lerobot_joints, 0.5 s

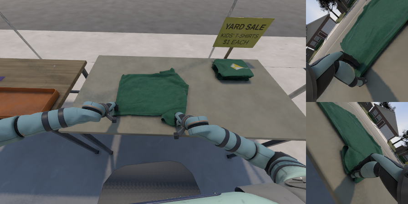R joints 16 45 -43 132 38 -95 83, 366 -167 14, 1 0 -100, 99 13 1, 0, tips 13 34 106, 18 44 106, 3 40 106. L joints 52 59 -72 117 45 -70 91, 456 170 20, -1 0 -100, -98 21 0, 37, tips 13 -14 104, 17 -64 105, 3 -65 105. Torso joints 260. Base. Head -6 49. Camera 124 -7 577, 57 -6 -82, -10 -100 1
{"right_j1.pos": 15.8, "right_j2.pos": 45.3, "right_j3.pos": -42.5, "right_j4.pos": 131.8, "right_j5.pos": 37.6, "right_j6.pos": -94.6, "right_j7.pos": 82.8, "right_grip.pos": 0, "right_thumb_x.pos": 12.8, "right_thumb_y.pos": 33.8, "right_thumb_z.pos": 106.0, "right_index_x.pos": 17.9, "right_index_y.pos": 43.5, "right_index_z.pos": 105.9, "right_middle_x.pos": 3.4, "right_middle_y.pos": 39.7, "right_middle_z.pos": 105.9, "left_j1.pos": 52.4, "left_j2.pos": 59.0, "left_j3.pos": -72.2, "left_j4.pos": 116.6, "left_j5.pos": 45.5, "left_j6.pos": -70.2, "left_j7.pos": 91.4, "left_grip.pos": 47, "left_thumb_x.pos": 13.2, "left_thumb_y.pos": -14.3, "left_thumb_z.pos": 104.0, "left_index_x.pos": 17.5, "left_index_y.pos": -64.1, "left_index_z.pos": 105.4, "left_middle_x.pos": 3.5, "left_middle_y.pos": -64.6, "left_middle_z.pos": 105.3, "t1.pos": 260.4, "forward.pos": 0.0, "left.pos": 0.0, "turn_left.pos": 0.0, "pan.pos": -5.6, "tilt.pos": 48.6}

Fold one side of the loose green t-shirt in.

{"right_j1.pos": 15.7, "right_j2.pos": 45.3, "right_j3.pos": -42.7, "right_j4.pos": 131.4, "right_j5.pos": 37.4, "right_j6.pos": -94.2, "right_j7.pos": 82.7, "right_grip.pos": 0, "right_thumb_x.pos": 18.5, "right_thumb_y.pos": 77.2, "right_thumb_z.pos": 80.3, "right_index_x.pos": 14.9, "right_index_y.pos": 16.1, "right_index_z.pos": 89.8, "right_middle_x.pos": 4.8, "right_middle_y.pos": 25.2, "right_middle_z.pos": 97.0, "left_j1.pos": 51.6, "left_j2.pos": 58.3, "left_j3.pos": -72.4, "left_j4.pos": 115.5, "left_j5.pos": 44.2, "left_j6.pos": -69.4, "left_j7.pos": 91.1, "left_grip.pos": 46, "left_thumb_x.pos": 12.9, "left_thumb_y.pos": -14.0, "left_thumb_z.pos": 104.2, "left_index_x.pos": 17.5, "left_index_y.pos": -64.0, "left_index_z.pos": 105.4, "left_middle_x.pos": 3.3, "left_middle_y.pos": -65.0, "left_middle_z.pos": 104.6, "t1.pos": 260.3, "forward.pos": 0.0, "left.pos": 0.0, "turn_left.pos": 0.0, "pan.pos": -5.7, "tilt.pos": 48.6}
